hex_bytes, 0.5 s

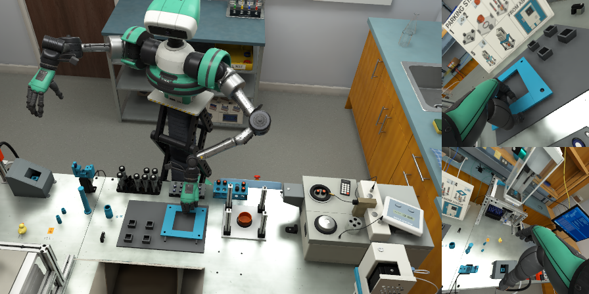R -596 965 1189, 0 100 0, -43 0 -90, 96, tips 15 -12 123, 21 106 124, 4 106 125, -13 107 122, -28 104 102. L -94 1439 1085, 1 100 -1, 9 1 100, 13, tips 15 -26 125, 15 -66 125, 6 -43 70, -9 -40 61, -21 -40 55. Base. Camera 1468, 3 70 72, 100 -4 0

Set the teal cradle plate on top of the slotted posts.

8008008008008008000008008008008008008008008008008008008008008008007FC8046B5800800800FFF8008008008008008008027FF7C87FC7F47CC7FA7F67E3800800800
